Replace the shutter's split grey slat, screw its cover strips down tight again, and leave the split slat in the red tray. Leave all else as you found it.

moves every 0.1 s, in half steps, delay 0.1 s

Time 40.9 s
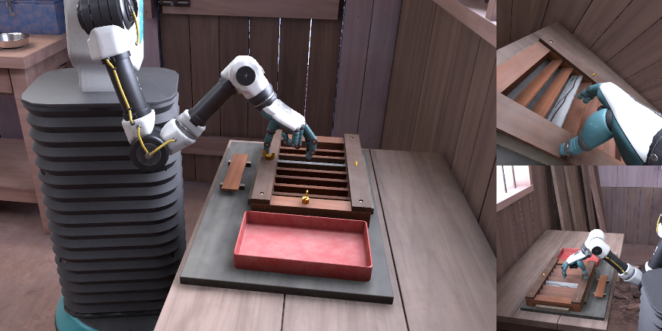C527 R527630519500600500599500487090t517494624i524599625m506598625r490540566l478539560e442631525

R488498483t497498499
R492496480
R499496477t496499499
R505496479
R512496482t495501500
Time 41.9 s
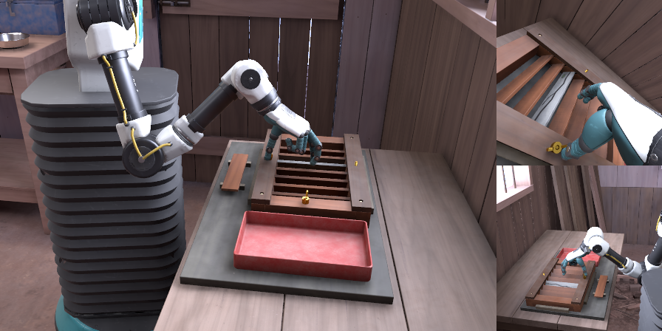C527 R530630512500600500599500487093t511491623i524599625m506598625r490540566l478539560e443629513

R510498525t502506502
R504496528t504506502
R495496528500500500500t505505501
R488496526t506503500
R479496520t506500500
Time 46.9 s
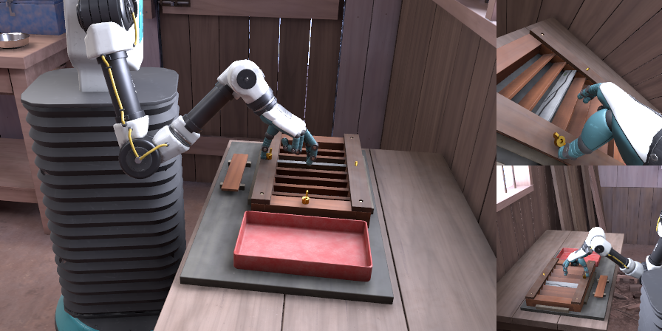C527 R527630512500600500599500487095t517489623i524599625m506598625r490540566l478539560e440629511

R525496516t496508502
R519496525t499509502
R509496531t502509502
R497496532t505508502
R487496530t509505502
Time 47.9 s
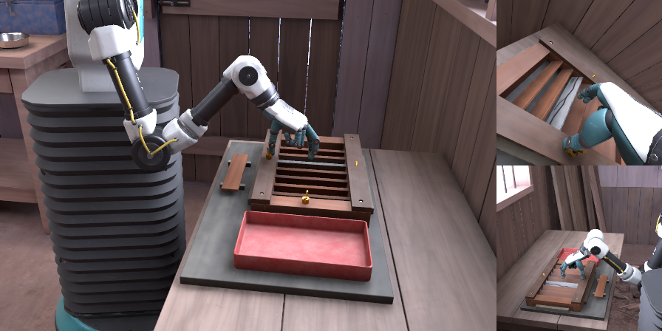C527 R527630519500600500599500488081t518503626i524599625m506598625r490540566l478539560e441631523

R485498476t499491498
R496496472t497492498
R506496475t494494498
R517496479t493496499
R524496487t492499499
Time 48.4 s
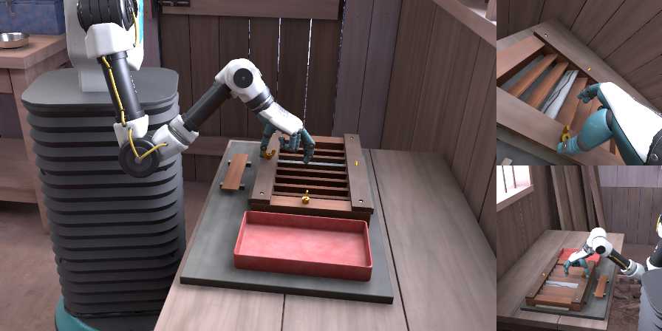C527 R526630513500600500599500487093t521491623i524599625m506598625r490540566l478539560e439630511

R529494499t492502500
R529496507t493505501
R524496518t496506501
R519496525t499507502
R507496530t502508502
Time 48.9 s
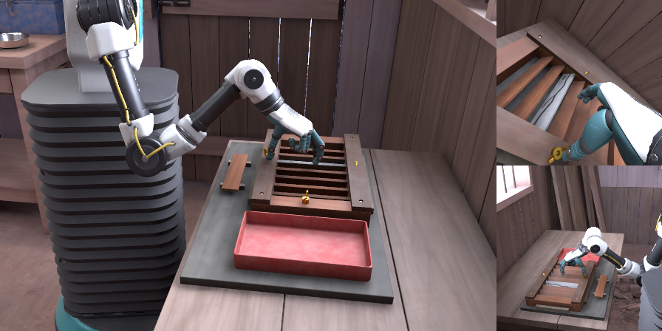C527 R531630513500600500599500487094t510489622i524599625m506598625r490540566l478539560e444629514

R497496532t505507502
R485496529t509505502
R478498524t513502502
R472500514t515497501
R469498503t512493500
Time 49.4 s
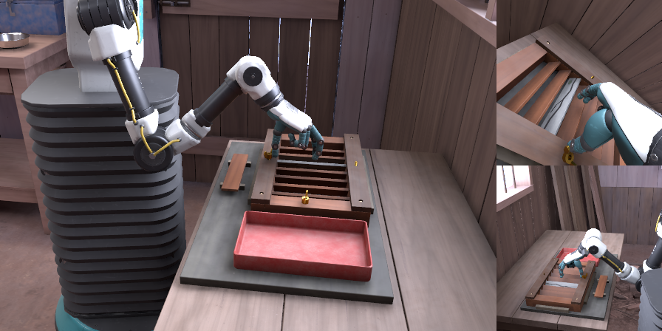C527 R530630518500600500599500488080t509504625i524599625m506598625r490540566l478539560e444631524

R471498491t507491499
R480496481t498496499
R491496479t495498499
R496496481
R501496486
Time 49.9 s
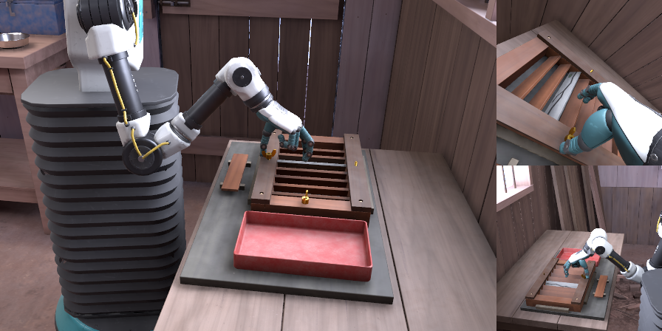C527 R525630516500600500599500488088t517495624i524599625m506598625r490540566l478539560e439631518

R503496488
R503496495
R503496497
hold
hold
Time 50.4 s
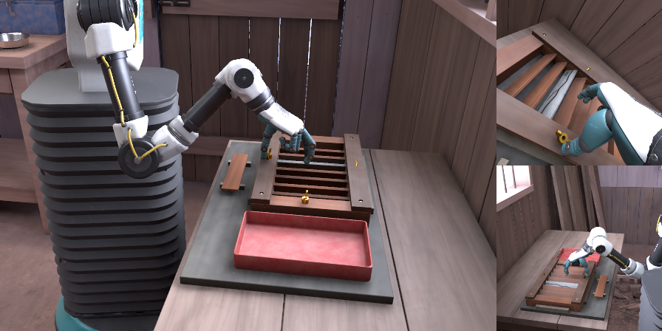C527 R525630513500600500599500487089t516495624i524599625m506598625r490540566l478539560e439630512

hold
R486496507t499507500i500495500m500495500
R472496512
R463496516t500506500i500495500m500495500
R461496517t500506500i500495500m500495500
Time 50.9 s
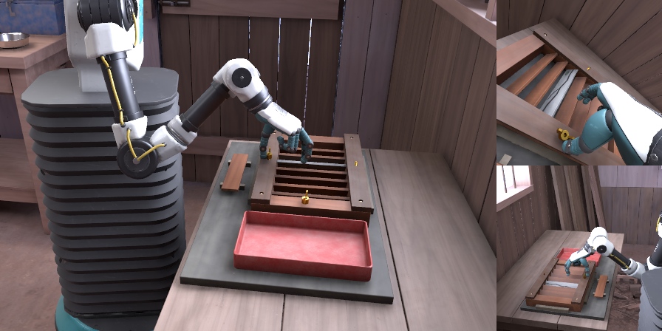C527 R523630514500600500599500487079t515500624i524595625m506595625r490540566l478539560e437631513

R465496518t500506500i500495500m500495500
R470496515t500506500i500495500m500495500
R481496510t500505500i500495500m500495500
Rt500505500i500495500m500495500
Rt500505500i500495500m500495500
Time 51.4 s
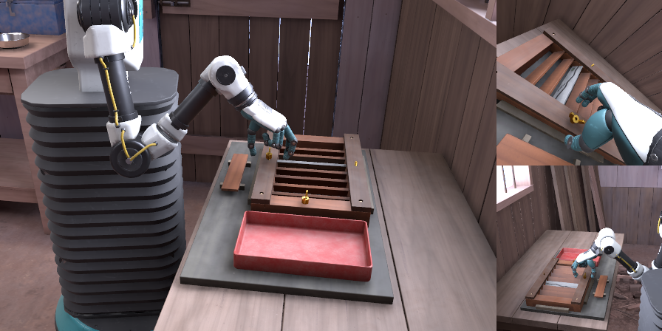C527 R516629517500600500599500487064t515509624i524587625m506587625r490540566l478539560e431633519

Rt500504500i500495500m500495500
Rt500504500i500495500m500495500
Rt500504500i500495500m500495500
Rt500504500i500495500m500495500
Rt500503500i500495500m500495500
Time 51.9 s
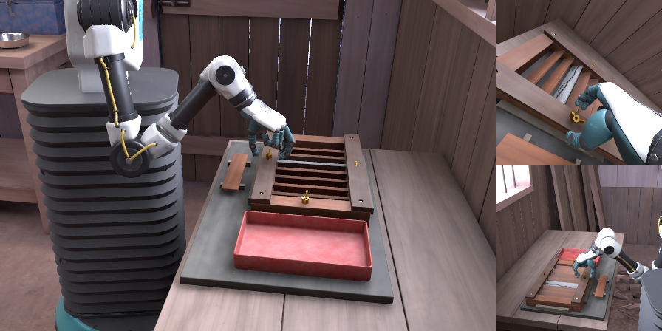C527 R515629517500600500599500487049t515515624i524579625m506579625r490540566l478539560e432633519

Rt500504500i500495500m500495500
Ri500495500m500495500
Rt500504500i500495500m500495500
Rt500504500i500495500m500495500
Rt500504500i500495500m500495500
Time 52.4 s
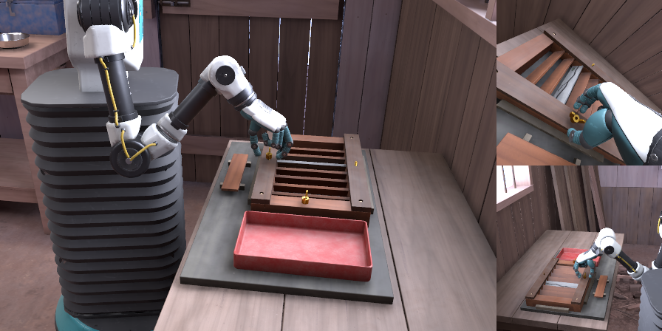C527 R515629517500600500599500487036t515520624i524571625m506571625r490540566l478539560e432633519

Rt500504500i500495500m500495500
Rt500504500i500495500m500495500
Rt500504500i500495500m500495500
Rt500504500i500495500m500495500
Rt500504500i500495500m500495500
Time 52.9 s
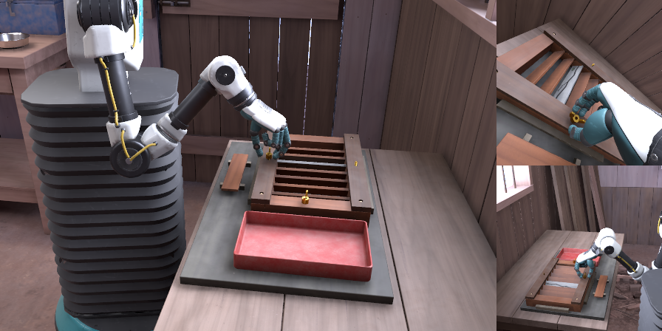C527 R515629517500600500599500487022t515526624i524563626m506563625r490540566l478539560e432633519

Rt500504500i500495500m500495500
Rt500504500i500494500m500495500
Rt500505500i500494500m500495500
Rt500505500i500499500m500494500
Rt500502500i499497499m500498499
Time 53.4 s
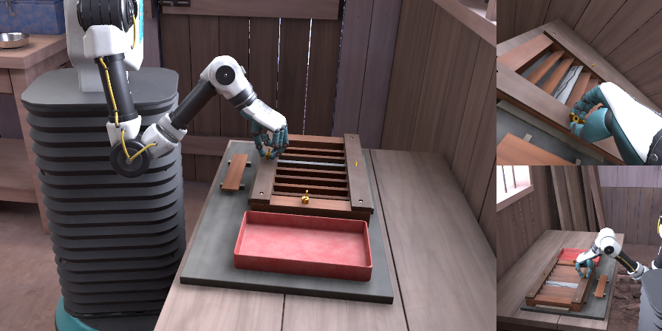C527 R516629517500600500599500487010t515532625i524556626m506556626r490540566l478539560e432633519

Rt500506498i499495498m500497498r500500499l501500499
Rt501510496i498492497m500496496r500500497l501500497
Rt501508498i499494498m500496498
Rt501507498r500500497l501500497
Rr500500497
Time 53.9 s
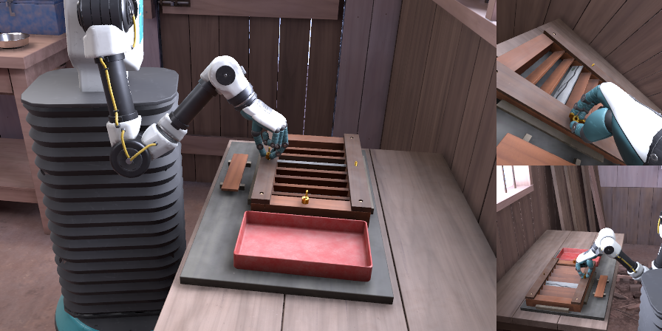C527 R516629517500600500599500487008t515533624i524556626m506555625r490540563l479540557e432633519

R500492502l500500498
R500488502500498500500r500500497l500500498
R500486502500496500500
R498486501500496500500r500501498l500501498
R498488501500496500500
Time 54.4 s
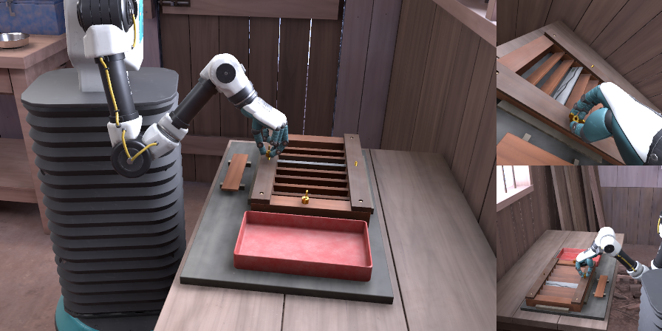C527 R516628517500600500599500489008t515533624i524555626m506555625r490540559l479540554e433632517

R499490504
Rt501508498r500501499l500501499
hold
hold
Rr499501499l500500499
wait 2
R500498502
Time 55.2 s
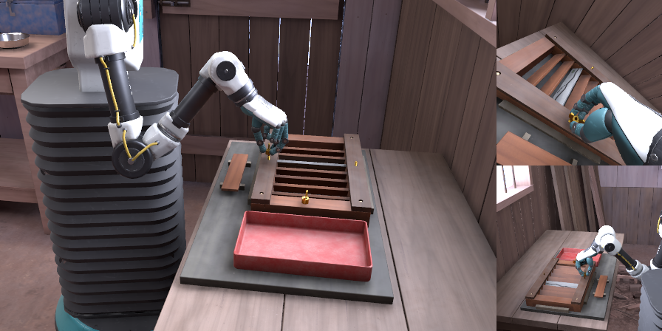C527 R516627517500600500600500491007t515533624i524555626m506555625r490542557l478541551e433632516

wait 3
R509496490
R521496472
R536496451
R544498436500502500500
R550496430
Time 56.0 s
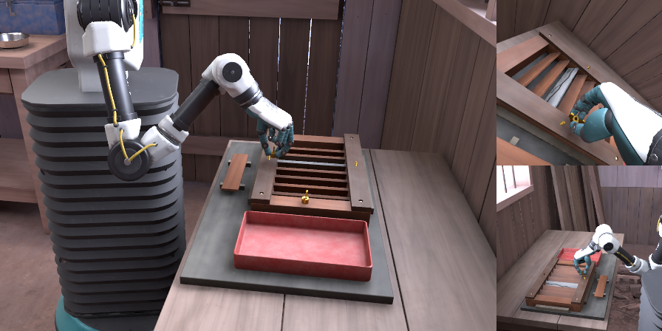C527 R520627512500600500600500491007t515533624i524555626m506555625r490542557l478541551e434628503

R552496428500502498500t502510497i498494498r500501499
R552494428t502511497m499495498
R552496428
R552496428i498493497
R552496426499502498500
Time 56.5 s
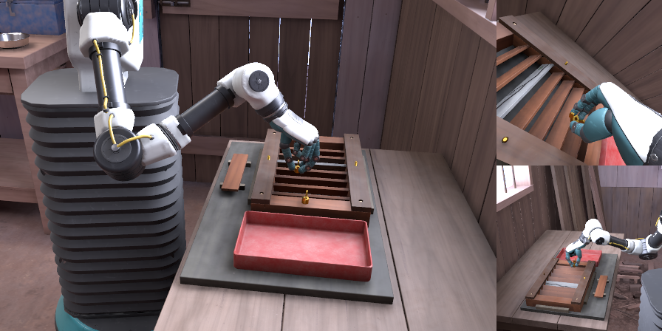C527 R533627493500600500599500489007t516533624i524556626m506555625r490543556l478541551e437611476

R552496428
R551498432500502500500
R545508439500502500500
R534520453
R519526474
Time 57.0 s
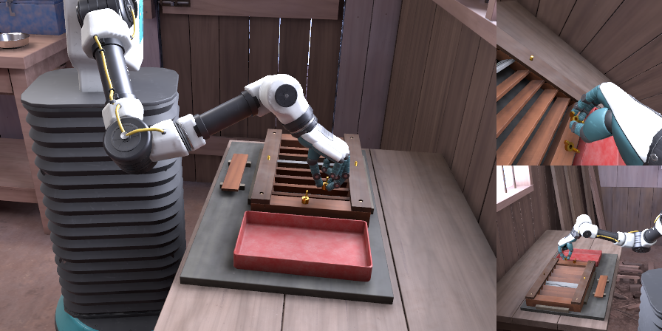C527 R546627474500600500599500488006t516533624i524556626m505554625r490543556l478541551e445605473

R504524493t500511496m500497498
R498516501t499509497i499494498m501498499
R498510501t499507498m501499499
R498504501
hold
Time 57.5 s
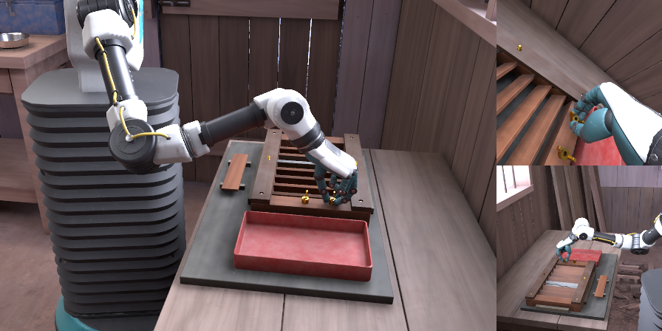C527 R548633470500600500599500488007t516533624i524556626m506555625r490543556l478541551e446607475

Rt500508498
Rt500509497m499497498
Rt500511497m499496498
Rt500505499i499497499m500498500
R500496502t500499500i500499500m501500500
Rt500497500i500502500m501502500
R500494502t500496500i500504500m500505500
R497486503t500490500i500512500m500513500r500499502l500500502
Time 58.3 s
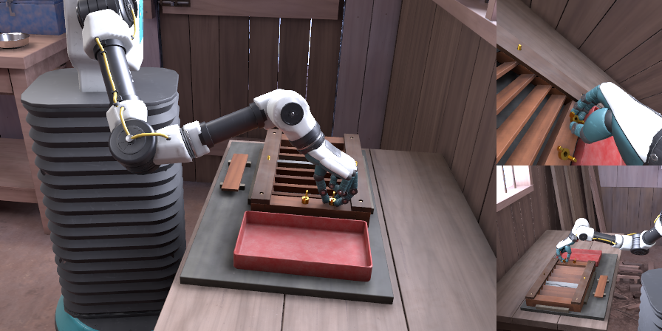C527 R548633470500600500599500488010t515531624i524556626m507555625r490543556l478541551e446607475

R497470503t500479500i500525499m500524500r500498504l500499504
R488462518t500484500i499520499m500519500r500499503l500499503
R469464544t500491500m500512500r500499506l501498505
R450476570499500498500i500503500l501500503
R439486584r500499505l500500503
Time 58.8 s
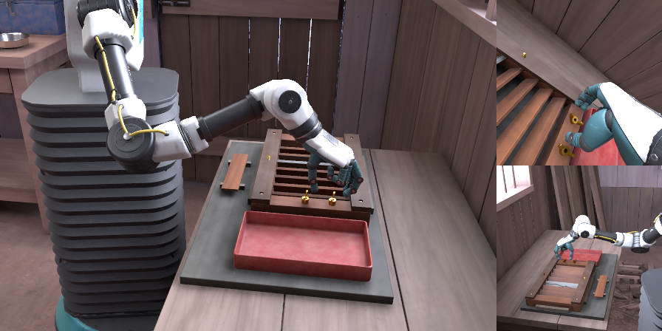C527 R546628474500600500599500488053t515513624i523580625m507580625r490541561l478540555e445605473

R435494591r500500502l500500502
R435496593r500500502
R437498594500500500500r500500501
R437498594500500498500
R437498592
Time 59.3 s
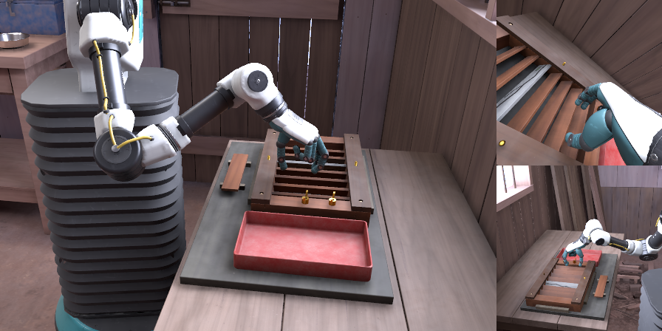C527 R530627496502600499599498488054t515512624i524581625m507581625r490540566l478539559e436615480

R440498587
R450498572
R465498553
R480498532
hold
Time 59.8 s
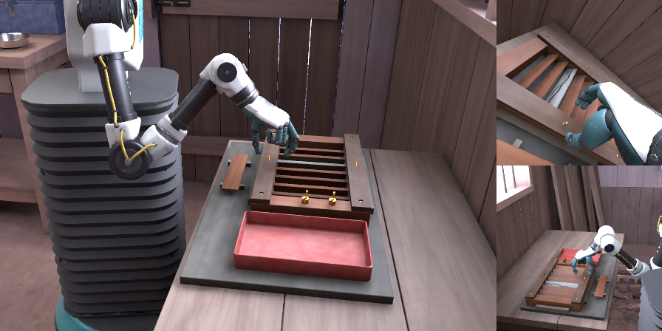C527 R517627516503600500599497487054t515512624i524581625m507581625r490540566l478539559e432632518

hold
R500496502
hold
R499498504
R499508504
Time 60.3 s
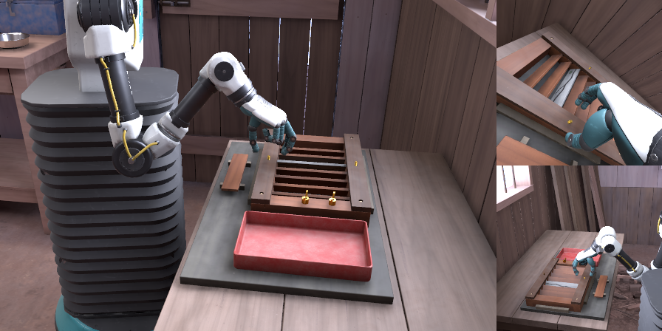C527 R516626517502600499599497488054t515512624i524581625m507581625r490540566l478539559e433632519

R499518504
R499524504
R497524503
R500522502
R500518502
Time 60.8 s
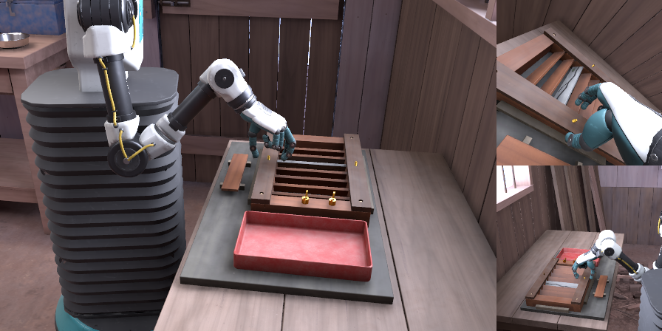C527 R516631517502600500599498488054t515512624i524581625m507581625r490540566l478539559e429633520

R500510502
hold
hold
hold
Rt500505500i500495500m500495500
hold
